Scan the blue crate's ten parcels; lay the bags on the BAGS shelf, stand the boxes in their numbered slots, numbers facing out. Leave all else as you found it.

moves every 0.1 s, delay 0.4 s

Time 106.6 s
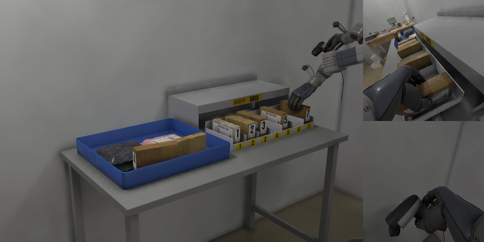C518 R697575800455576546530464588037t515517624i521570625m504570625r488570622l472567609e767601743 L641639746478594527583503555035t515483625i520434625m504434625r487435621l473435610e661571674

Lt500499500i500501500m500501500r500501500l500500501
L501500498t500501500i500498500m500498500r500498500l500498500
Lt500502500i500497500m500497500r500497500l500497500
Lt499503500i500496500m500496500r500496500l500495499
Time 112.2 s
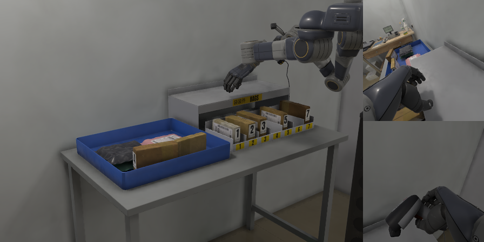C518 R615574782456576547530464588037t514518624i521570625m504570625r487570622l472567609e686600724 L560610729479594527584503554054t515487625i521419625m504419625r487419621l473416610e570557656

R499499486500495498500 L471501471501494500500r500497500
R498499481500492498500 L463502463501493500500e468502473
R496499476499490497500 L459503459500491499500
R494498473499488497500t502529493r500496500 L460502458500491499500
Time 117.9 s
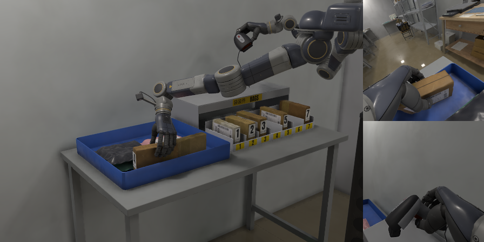C518 R570555739433573486432446549037t515517624i522569625m504570625r487570622l472567609e679588736 L473639596469594486459500591047t515485625i521422625m504423625r487422622l473423609e541572588

Lt500493498i500503499m500502499r500502500l500500501
Lt500485497i500505499m500504499
Lt500479496i500507498m500505499r500502500l500501499
hold
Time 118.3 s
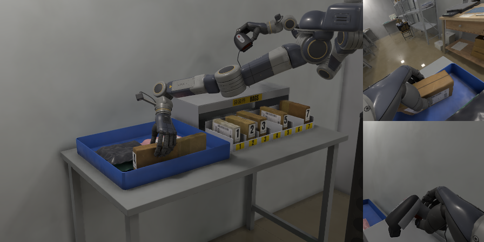C518 R570555739433573486432446549037t515517624i522569625m504570625r487570622l472567609e679588736 L473638596469594486460500591041t516483625i521427626m504426626r487428622l472429609e541572588

Li500509498m501505498r500503499
Ll500501500
hold
Lm500505499
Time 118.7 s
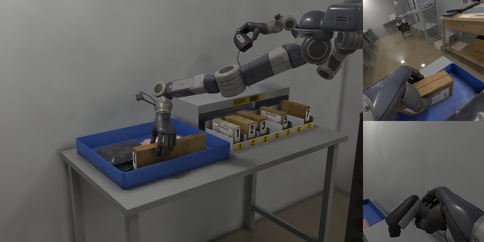C518 R570555739433573486432446549037t515517624i522569625m504570625r487570622l472567609e679588736 L473639596469594486460500591039t516481624i521427625m504427625r487428622l472428609e541572588

hold
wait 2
L502498499
hold
hold
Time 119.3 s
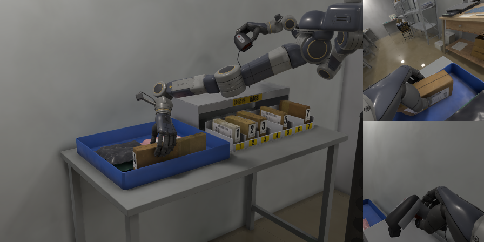C518 R570555739433573486432446549037t515517624i522569625m504570625r487570622l472567609e679588736 L473639596469594486459500591038t516481624i521428625m504428625r487428621l472429609e541572588

hold
R493500495500503500500 L501488499
R483502489499507499500 L501476500e496488495
R470505480499511499500t502529493 L502461500e494481490
R460507475499515499500 L503450502500501500500e495478488
R455507472499518499500 L506448507500507500500e496479485
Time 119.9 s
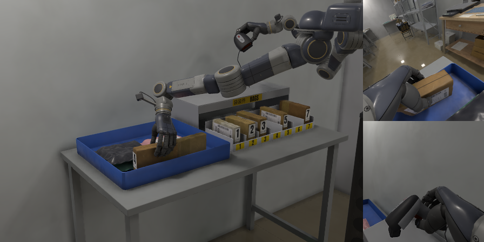C518 R570555738433573486432446549037t515517624i522569625m504570625r487570622l472567609e679588736 L473639596469594486459500591038t516481624i521428625m504428625r487428621l472429609e541572588

R454506471499519499500 L510452513500514500500e498481482
R454506471498518499500 L515457519500521500500t498482497r501502500l501501500e500482480
R454506471498518499500 L518461524500527500500
R454507472499518499500 L519465528500530500500
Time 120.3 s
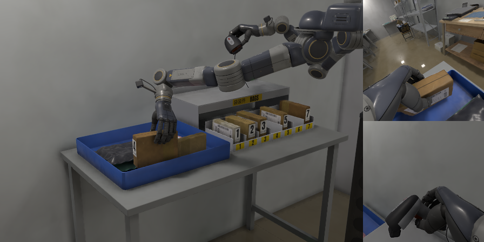C518 R557558732432574495439448560037t514517624i522569625m504570625r487570622l472567609e665587735 L473623597469594486460500592038t516481624i521428625m504428625r487428621l472429609e539565583

R455507472499518499500e444475462 L519468529500530500500
R456507473499518499500e449472457 L519471528500529500500
R458506475499517499500e454471451 L518474527500527500500
R467504480499513499500e466474456 L514479521500522500500
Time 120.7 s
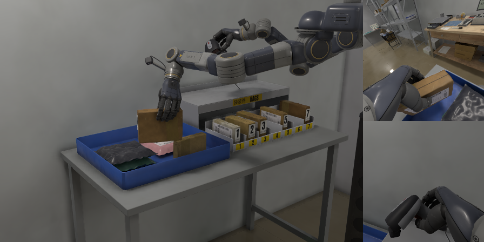C518 R536561720435575512457451576037t514517624i522569625m504570625r487570622l472567609e638581727 L478605605466594496490500599039t515481625i521428625m504428625r488428622l473429609e539557573

R478502486499509500500 L511485515500516500500
R491501494499505500500t503529493r501495499 L507491509500508500500
hold
R502499502 L502498501501500500500t500482496r500503499l500501500
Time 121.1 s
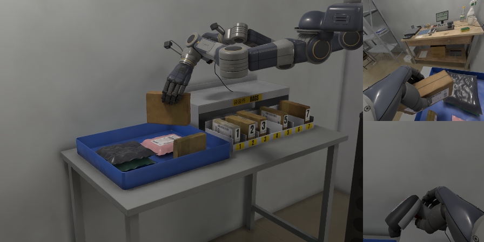C518 R516564708441576527478453585037t514517624i522569625m504570625r487570622l472567609e615570708 L486593618468594511533501594039t515481625i521428625m504428625r488428622l473428609e541551567

R502499501500500500500 L502498500
L502498499500500500500
hold
hold
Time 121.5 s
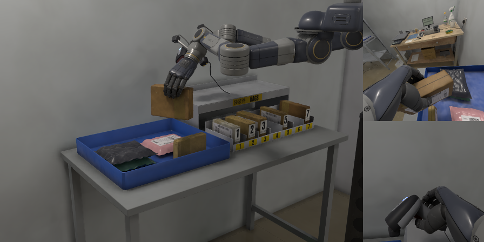C518 R510565704444577532486454587037t515517624i522569625m504570625r488570622l472567609e609564699 L488589622470594515547501588039t515481625i521428625m504428625r488428622l473428609e541549566

R503499501
R504498502
hold
hold
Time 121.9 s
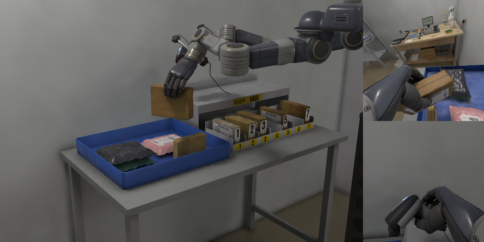C518 R509565705445577532486454587037t516517624i522569625m504570625r488569622l472567609e609564698 L488589622470594516547500588038t515481625i521428625m504428625r487428622l472429609e541550565

hold
hold
R505499501499500500500 L509498505500506500500
R508500502499500499500 L516498511500514500500e503499493
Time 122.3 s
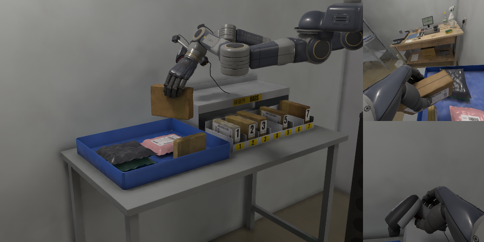C518 R510565705445577532486454587037t516517624i522569625m504570625r488569622l472567609e610564699 L488589622470594515547500588038t515481625i521428625m504428625r487428622l472429609e541550565

R513500504498499498500 L525499518500523500500e505497489
R517500505496498497500 L531499523500529501500e507498485
R521500506495496497500 L534499526500532501500e508503484
R525499507494495496500 L534499527501533500500e508502487
R527498507493494496500 L534499527501533499500e508503487
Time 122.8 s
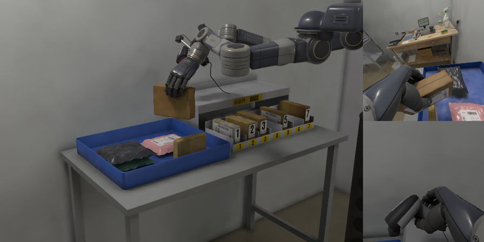C518 R511566705445578531485455588037t516517624i522569625m504570625r488569622l472567609e610565700 L491589625472594518555500583038t515481625i521428625m504428625r487428622l472429609e542550564

R528496507493493497500 L533499527500532500500t501482496l499501500e506504490
R528493506494492498500 L533499527500532500500e505504493
R527492506494491498500 L534500527500533500500e505504493
R527489507495491499500 L533499527501533500500e504502496
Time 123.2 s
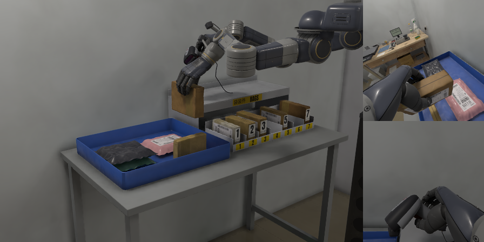C518 R519566707448582522478462590037t516517624i522569625m504570625r488569622l472567609e614569707 L505590636483594530587501549038t515481625i521428625m504428625r487428622l472429609e545550557

R527488508496491500500 L533500527501532500500l501502500e502503498
R525487509497491501500 L533500528500532500500e498504502
R524485510498491502500 L533500529500533500500e495503507
R523485511498491503500 L533501529501533500500e494503510
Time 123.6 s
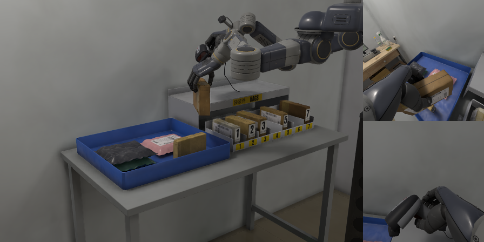C518 R531564710449586508466471590037t516517624i522569625m504570625r488569622l472567609e621573715 L520590648499594534600501501038t516481625i521428625m504428625r487428622l472429609e548551553

R522483512499492503500 L533501529501533500500
R522483512500492503500 L533501528500532500500
R521484513500492503500 L534502528500532500500
R519483514501492504500 L534502529500533500500
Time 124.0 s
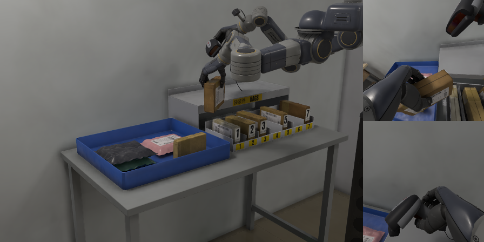C518 R541559713448585497454475585037t516517624i522569625m504570625r488569622l472567609e629577722 L534591661515594530588501453038t516481625i521428625m504428625r487428621l472430609e547552554

R519483515502492504500 L534502530501533500500e486506537
R519482515502492504500 L534502529501532500500
R518481515503492505500 L534502529500532500500
R518482515503493505500e517500509 L535502529500533500500t499482496
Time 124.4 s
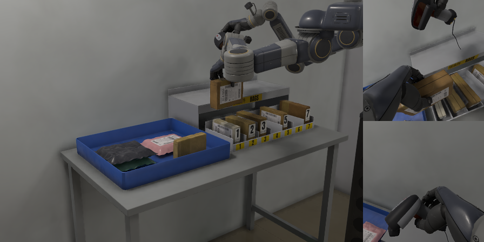C518 R550552718445583490445473579037t516517624i522569625m504570625r488569622l472567609e636578727 L549592673528594520556501417038t516481625i521428625m504428625r487428621l472430609e543554562

R518483516504493505500e517500509 L535503529501533500500
R517482516505493505500e515500508 L535504529501533500500
R517483515505493505500 L535504528501533500500
R516483514505494505500 L535504528501532501500
